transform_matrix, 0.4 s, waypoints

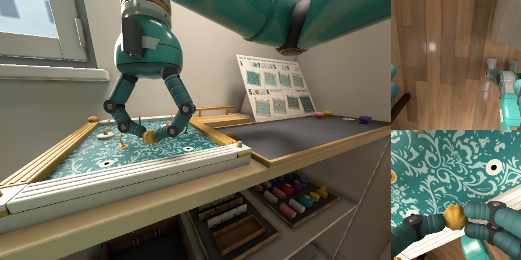R 371 -48 854, -11 7 -99, -49 -87 -1, 17, tips 0 -19 130, 12 16 131, -12 16 131. L 330 396 954, -2 7 -100, 2 -100 -8, 126, tips 0 75 145, 12 -74 147, -12 -74 147. Base. Head -23 17. Camera 178 -36 922, 88 -37 -30, -39 -92 0
right matrix: 0.865 -0.491 -0.105 0.371 -0.487 -0.871 0.069 -0.048 -0.126 -0.009 -0.992 0.854; gripper: 0.017; thumb: 0.000 -0.019 0.130; index: 0.012 0.016 0.131; middle: -0.012 0.016 0.131
left matrix: 1.000 0.023 -0.017 0.330 0.024 -0.997 0.075 0.396 -0.015 -0.075 -0.997 0.954; gripper: 0.126; thumb: 0.000 0.075 0.145; index: 0.012 -0.074 0.147; middle: -0.012 -0.074 0.147
base: 0.000 0.000 0.000
head: -0.399 0.300

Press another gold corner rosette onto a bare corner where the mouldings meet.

right matrix: 0.864 -0.490 -0.110 0.348 -0.487 -0.871 0.061 -0.138 -0.126 0.001 -0.992 0.854; gripper: 0.002; thumb: 0.000 -0.007 0.123; index: 0.012 0.006 0.126; middle: -0.012 0.006 0.126
left matrix: 1.000 0.023 -0.017 0.330 0.025 -0.997 0.075 0.396 -0.015 -0.076 -0.997 0.954
head: -0.396 0.300
